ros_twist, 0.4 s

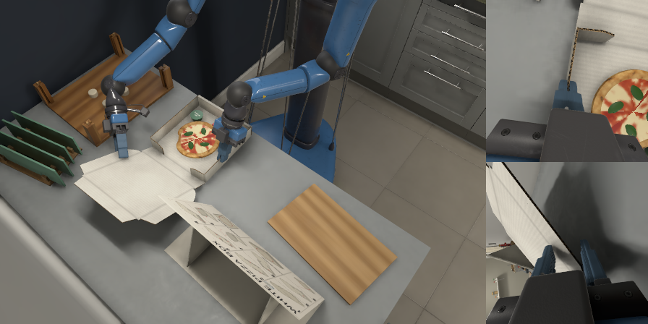R 725 -158 62, 57 67 -48, -3 -56 -83, 41. L 521 79 47, 42 2 -91, 4 -100 0, 2. Base. Camera 1037 616 1109, -42 -37 -83, -65 76 -1

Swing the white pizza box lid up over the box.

right_twist: {linear: {x: -0.021, y: 0.001, z: 0.017}, angular: {x: -0.41, y: -0.50, z: 0.44}}
right_gripper: {position: 0.040}
left_twist: {linear: {x: 0.004, y: -0.006, z: -0.008}, angular: {x: 0.16, y: 0.03, z: 0.00}}
left_gripper: {position: 0.000}
cmd_vel: {linear: {x: 0.000, y: 0.000}, angular: {z: 0.000}}
